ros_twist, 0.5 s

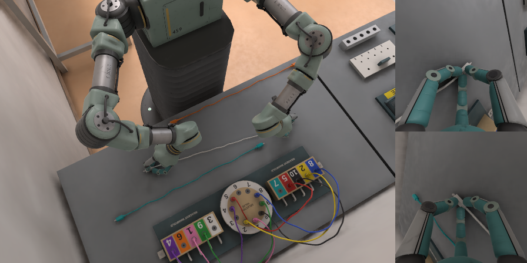R 425 -327 836, -4 -62 -79, 6 78 -62, 12, tips 0 -15 147, 12 6 146, -12 6 146. L 519 209 833, -2 62 -78, -2 78 62, 7, tips 0 17 147, 8 -1 143, -9 -2 143. Base. Camera 716 -299 1868, -30 17 -94, 48 88 0

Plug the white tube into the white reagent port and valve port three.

right_twist: {linear: {x: 0.000, y: 0.000, z: 0.000}, angular: {x: 0.00, y: 0.00, z: 0.00}}
right_gripper: {position: 0.028}
right_thumb: {thumb_x: 0.000, thumb_y: 0.000, thumb_z: 0.000}
right_index: {index_x: 0.007, index_y: 0.011, index_z: 0.003}
right_middle: {middle_x: -0.007, middle_y: 0.009, middle_z: 0.003}
left_twist: {linear: {x: 0.001, y: 0.003, z: -0.002}, angular: {x: 0.00, y: 0.00, z: 0.00}}
left_gripper: {position: 0.000}
left_thumb: {thumb_x: 0.000, thumb_y: 0.000, thumb_z: 0.000}
left_index: {index_x: 0.002, index_y: -0.001, index_z: 0.001}
left_middle: {middle_x: 0.000, middle_y: 0.000, middle_z: 0.000}
cmd_vel: {linear: {x: 0.000, y: 0.000}, angular: {z: 0.000}}
